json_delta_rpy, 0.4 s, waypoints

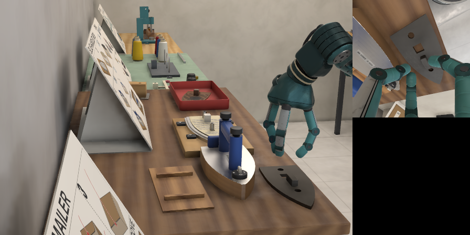R 361 276 74, 15 13 -98, -67 74 0, 26, tips 0 -11 152, 37 21 152, -9 5 152. Base. Camera 491 1304 452, 9 -95 -29, -100 -9 0

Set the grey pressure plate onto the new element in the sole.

{"arm": {"position": {"x": -7.9, "y": 24.5, "z": -15.3}, "rotation": {"roll": -7.4, "pitch": 8.1, "yaw": -0.6}, "thumb": {"thumb_x": 0.0, "thumb_y": 0.0, "thumb_z": -0.4}, "index": {"index_x": 0.1, "index_y": -0.3, "index_z": 0.1}, "middle": {"middle_x": -0.1, "middle_y": -0.1, "middle_z": 0.0}}}
